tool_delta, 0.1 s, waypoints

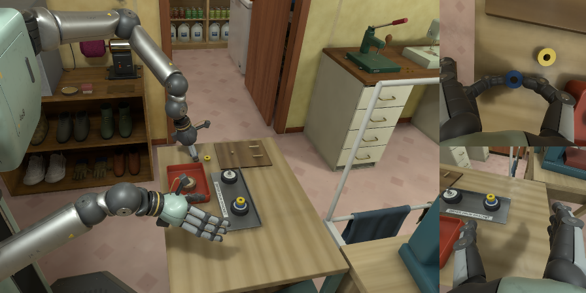R 2 645 561, 84 47 26, 38 -17 -91, 126, tips 0 -76 145, 23 74 147, 0 74 147, -23 74 147. L -64 767 962, 25 96 15, 28 7 -96, 25, tips 0 24 128, 23 -96 134, 0 -18 130, -23 -97 134. Base. Camera 769, 3 60 80, 100 -4 0

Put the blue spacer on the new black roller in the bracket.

R500500501499501500500t500500500i500500500m500500500r500500500 L508504484500500500485t500494498i500508505m500509496r500506505 B500500500
